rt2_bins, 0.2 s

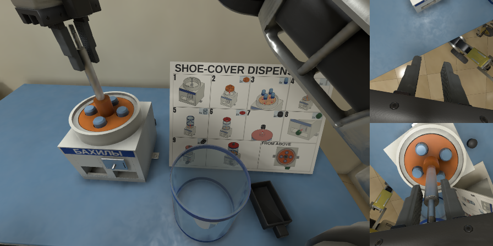R 488 43 315, 0 0 -100, 73 -68 0, 28. L 340 218 332, 8 -15 -98, -89 -46 0, 30. Base. Head -20 44. Camera 117 -28 457, 67 -25 -70, -34 -94 0

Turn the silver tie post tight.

0 128 128 128 128 128 207 190 128 128 128 128 128 128 185 128 128 128 128 128
